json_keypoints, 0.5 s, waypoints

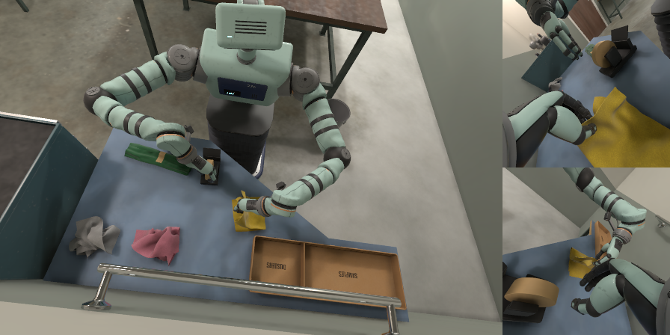R 499 -77 133, 0 0 -100, 38 92 0, 24, tips 13 21 104, 18 57 105, 3 57 105. L 587 77 79, 0 -2 -100, 1 100 -2, 2, tips 14 -34 102, 17 -48 104, 3 -49 104. Base. Camera 810 31 875, -44 5 -90, -11 99 11
{"right": {"points": [498.3, -77.3, 252.8, 490.3, -97.7, 132.8, 507.0, -57.3, 132.8], "thumb": [12.7, 21.1, 104.5], "index": [17.7, 57.3, 105.3], "middle": [3.5, 57.5, 105.0]}, "left": {"points": [587.4, 79.1, 198.9, 587.5, 87.9, 78.7, 587.4, 66.1, 79.1], "thumb": [13.8, -34.3, 101.9], "index": [17.3, -48.2, 103.9], "middle": [3.4, -49.3, 103.7]}, "base": [0.0, 0.0, 0.000]}

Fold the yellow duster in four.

{"right": {"points": [498.3, -77.1, 252.8, 490.2, -97.6, 132.8, 507.0, -57.0, 132.8], "thumb": [12.9, 20.7, 104.5], "index": [17.7, 57.4, 105.3], "middle": [3.5, 57.5, 104.9]}, "left": {"points": [588.6, 149.7, 234.4, 588.7, 147.3, 114.0, 588.6, 127.3, 116.1], "thumb": [13.7, -37.3, 100.9], "index": [17.2, -45.1, 102.9], "middle": [3.5, -48.5, 103.4]}}
